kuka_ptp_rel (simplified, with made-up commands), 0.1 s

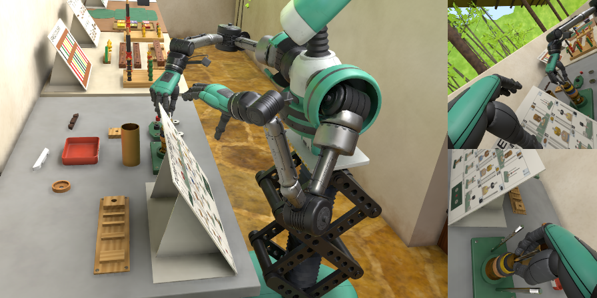R joints 100 61 -86 117 91 -58 5, 475 -115 985, -1 0 -100, 62 79 -1, 11, tips 15 35 124, 23 61 125, 6 60 125, -10 42 59, -22 40 54. L joints 30 26 25 129 92 -94 -20, 409 205 1118, 31 -52 -80, -41 69 -60, 96, tips 15 12 123, 21 -106 124, 4 -106 125, -13 -107 122, -28 -104 102. Torso joints 229. Base. Camera 584 1169 1536, -20 -86 -46, -98 19 7

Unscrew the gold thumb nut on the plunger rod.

R: PTP_REL {A1 -0.54, A2 -1.20, A3 0.93, A4 2.45, A5 -7.99, A6 -5.18, A7 15.29}
R: GRIP(13.7)
L: PTP_REL {A1 0.19, A2 0.07, A3 -0.06, A4 0.03, A5 0.02, A6 0.00, A7 0.17}
